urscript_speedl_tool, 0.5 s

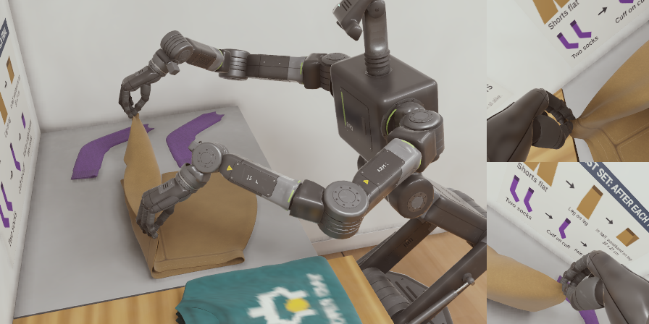R -345 716 1544, -19 98 -4, -96 -20 -22, 0, tips 16 50 120, 23 58 126, 4 54 124, -13 51 122, -28 53 109. L -244 817 1128, -19 98 -5, 96 20 22, 0, tips 14 -50 120, 22 -59 126, 5 -58 125, -12 -52 122, -27 -54 109. Base. Camera 1746, -3 50 87, 100 5 0

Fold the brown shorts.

speedl(in_tool([0.040, 0.082, 0.016, -0.01, 0.01, -0.06]), a=5) # right
rq_move(255) # right
set_thumb([0.000, 0.000, 0.000]) # right
set_index([0.000, 0.000, 0.000]) # right
set_middle([0.000, 0.000, 0.000]) # right
set_ring([0.000, 0.000, 0.000]) # right
set_little([0.000, 0.000, 0.000]) # right
speedl(in_tool([-0.038, -0.055, 0.013, 0.00, -0.02, -0.06]), a=5) # left
rq_move(255) # left
set_thumb([0.000, 0.000, 0.000]) # left
set_index([0.000, 0.000, 0.000]) # left
set_middle([0.000, 0.000, 0.000]) # left
set_ring([0.000, 0.000, 0.000]) # left
set_little([0.000, 0.000, 0.000]) # left
set_base([-0.071, 0.012, -0.061])
